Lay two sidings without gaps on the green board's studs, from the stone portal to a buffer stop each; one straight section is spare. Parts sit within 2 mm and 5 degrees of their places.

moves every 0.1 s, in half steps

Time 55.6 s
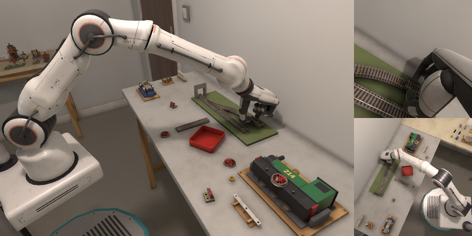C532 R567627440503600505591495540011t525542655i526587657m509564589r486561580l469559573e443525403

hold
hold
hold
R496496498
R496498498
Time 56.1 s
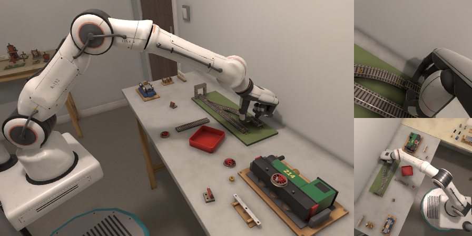C532 R567627440503600505591495540011t525542656i526587657m509564589r486561580l469559573e443524403

R497502500
R497506500
R499508499
R499506499
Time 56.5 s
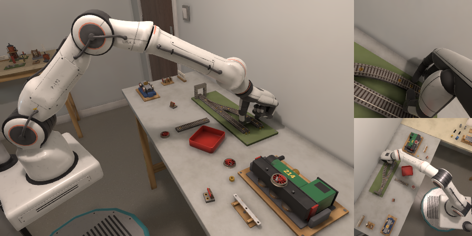C532 R567628440503600505591495540011t525542656i526587657m509564589r486561580l469559573e443525403

R499506499
hold
hold
Rt501513495i502488494
Rt500504498i500496498
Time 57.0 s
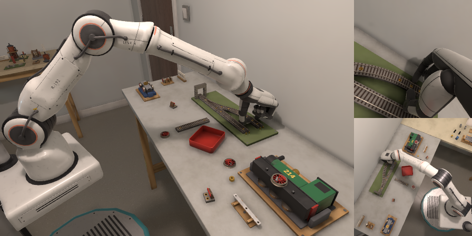C532 R567629440503600505591495540011t525543655i526587657m509564589r486561580l469559573e444525403

Rt500499500i500501500
Rt500498500
Rt500497500i500502500
Rt500496500i500503500
hold
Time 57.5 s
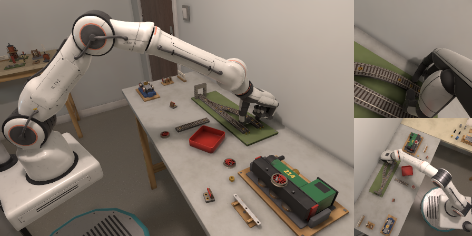C532 R567629440503600505591495540014t526541655i526589657m509564589r486561580l469559573e444525403

R496492501t499494501i499504500m500500501r500500501l500500501
R493480504t498492500i499506499m500499507r500498506l501498505
R485468513501506499500t498495500m500497510r500498505l500498504
R470466532504514499500t499501500i499503500m499498511r500498509l501498508
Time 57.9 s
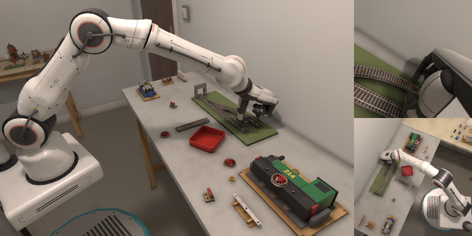C532 R566626441503600506592495538024t524534655i525595656m509562596r486559584l469557577e442523404

R458472546506520500500t500503500m499500508l501499506
R453478550506522500500m500501506r500499507l501499506
R453484547504520499500r500500503
R455488540504518499500t500501500m500500502r500499502
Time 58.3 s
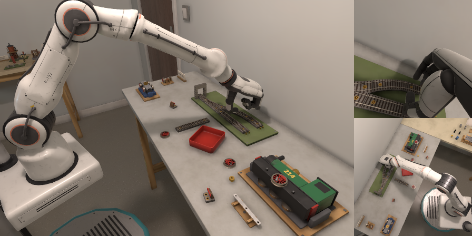C532 R557621451505599510597492524021t524536655i524596657m509562605r486558593l469556584e433516408

R458490534504518499500
R464490532504516499500
R466492530504514499500r500500501
R466494528504514499500
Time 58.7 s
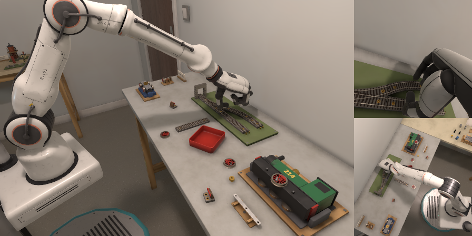C532 R549619459508599513599490512021t524537655i524596657m509562605r486557593l470556584e426512410

R466494525504516499500
R464494526506516500500
R461494529506516500500
R456494531506518498500
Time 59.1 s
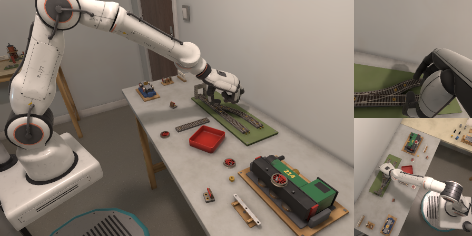C532 R541618465510598516599490499020t524537655i524596657m509562605r486557594l470556584e420509412

R447492536507522499500
R434494543508528501500
R419494550511534501500
R400496556514540504500
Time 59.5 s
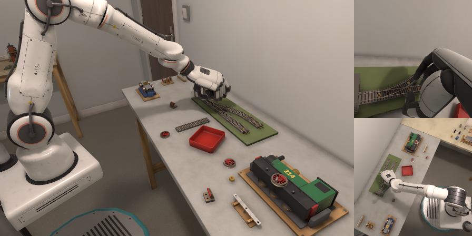C532 R528617475515597520597489478020t524537655i524596657m509562605r486557594l470556584e412506415

R389498558515544505500
R383502555514546507500
R382506548512546505500
R383510542512546505500
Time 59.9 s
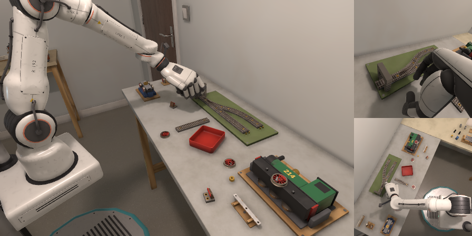C532 R504617487522594526584495446020t524537655i524596657m509562605r486557594l470556584e402504420

R395516532511542504500
R414524523507534502500
R440526513504524502500
R466524506503512503500
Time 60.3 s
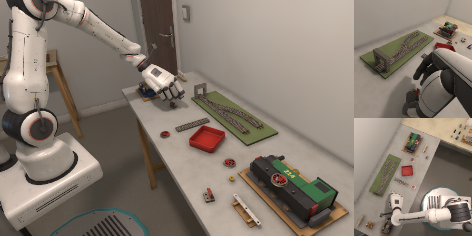C532 R486621493530592525567499426020t524537655i524596657m509562605r486557594l470556584e398505426

R484516500500504503500
R493510498500502503500
hold
hold
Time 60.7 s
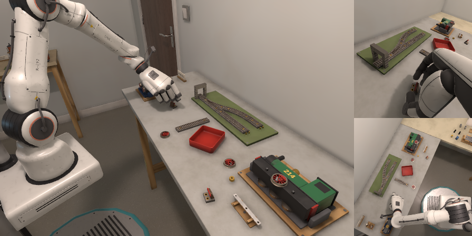C532 R484623493529592525565499424020t524537655i524596657m509562605r486557594l470556584e399505427

R500498497
hold
hold
R502498496
hold
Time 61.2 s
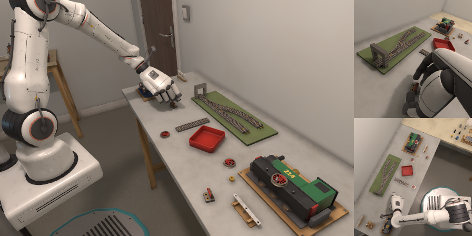C532 R484623493529592525565500424020t524537655i524596657m509562605r486557594l470556584e399505427

hold
hold
R508508491501498501500
R514518485503498500500
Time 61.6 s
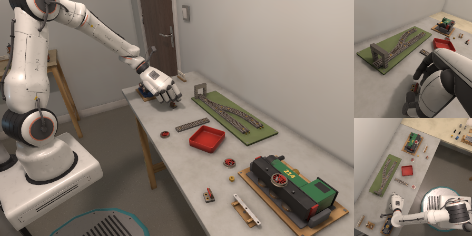C532 R485624492528593525566500425020t524537655i524596657m509562605r486557594l470556584e399505427

R512522487503498500500
R506522492
R500522494
R499520496t500503500i500497500
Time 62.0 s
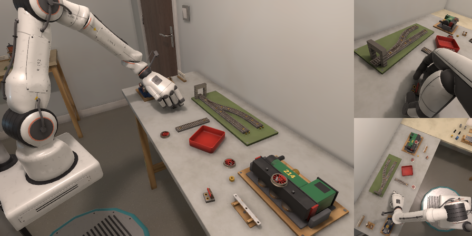C532 R486629491528592526567501425020t524537655i524596657m509562605r486557594l470556584e401506428

R500512497t500505500i500495500
R500506497i500494500
R499502499i501494500
R499500499t500502500i501494500
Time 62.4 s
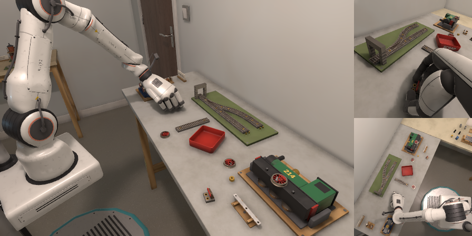C532 R486632490528592526566501425013t524542655i524590657m509562605r486557594l470556584e401507429

Ri501494500
Rt500503499i500494499
Rt500501498i500497498r500500499
Rt501508496i501492495m500500496r500501496l501500497
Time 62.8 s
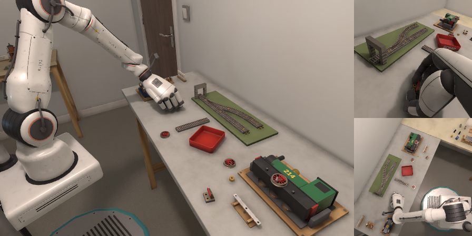C532 R486632491528592526567501425011t524542655i525587657m509562605r486557594l470556584e401507429

Rt502514494i503487493r500500496l501501496
Rt502515494i503486493m500500495r500500496
R501496499t502517493i503485493m500500495r500500496l501501496
R506484498500498500500r500500496
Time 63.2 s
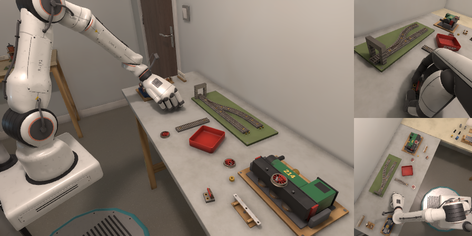C532 R487632491528592526567501425011t525542655i526586657m509562599r486557588l470557580e402507429

R517470498500496500500m500500496r500501496l500501497
R551462500501486499500m500500496r500501496l500501497
R588460503500476500500
R614466496500470500500m500500496r499501496l500501497
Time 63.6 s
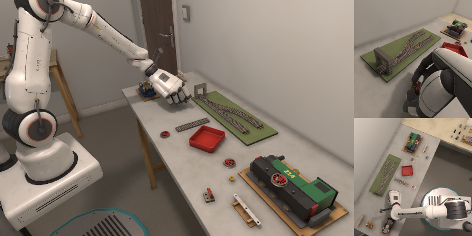C532 R497625491525592529574501433011t525542655i526586657m509562594r486558584l470558575e403506426

R627472489501466499500m500500496l500501497
R632480480503464500500
R629482471503466500500m500502498r500502498
R618486465503468497500
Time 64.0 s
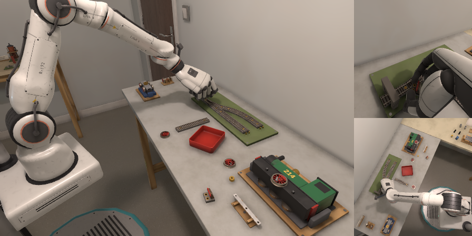C532 R524620488515593534589502454011t525542655i526586657m509563590r486559580l469559573e414509422

R604486461503468497500
R585490460503474497500
R566492463502480496500
R552494465502482496500
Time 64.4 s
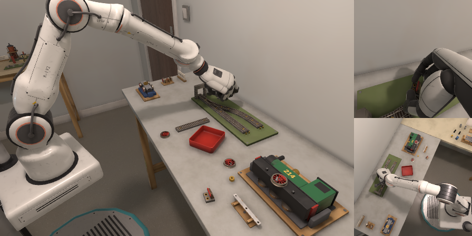C532 R543619481508592537596502473012t525542655i526586657m509564590r486560580l469559572e424513418

R545494466503484497500
R540496467501486499500
R536498468501486499500
R532498469501486499500
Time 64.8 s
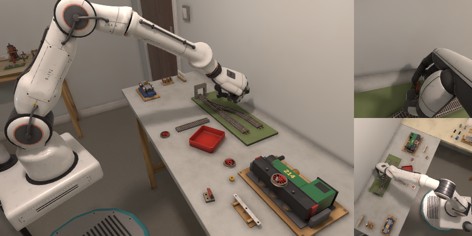C532 R552618474504592539599502485012t525542655i526586657m509564590r486560580l469559572e430515414

R530498465501486499500
R532496461501486499500
R532498458501484499500
R533498452501480499500
